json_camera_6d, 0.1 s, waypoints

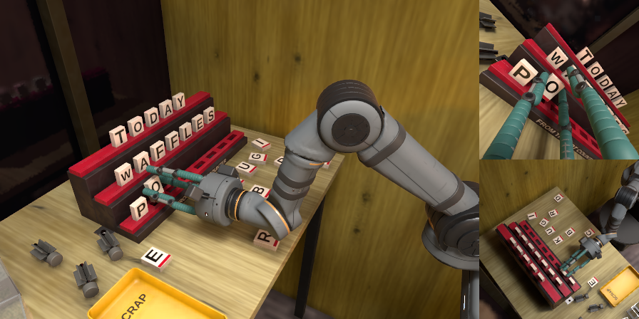R -190 47 785, -88 -20 42, -7 -84 -54, 43. Base. Camera 571, 0 -83 -55
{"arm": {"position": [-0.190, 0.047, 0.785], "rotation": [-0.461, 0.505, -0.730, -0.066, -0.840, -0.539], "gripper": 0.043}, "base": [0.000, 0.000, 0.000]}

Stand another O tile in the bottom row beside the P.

{"arm": {"position": [-0.191, 0.050, 0.786], "rotation": [-0.484, 0.492, -0.723, -0.020, -0.833, -0.553], "gripper": 0.041}, "base": [0.000, 0.000, 0.000]}
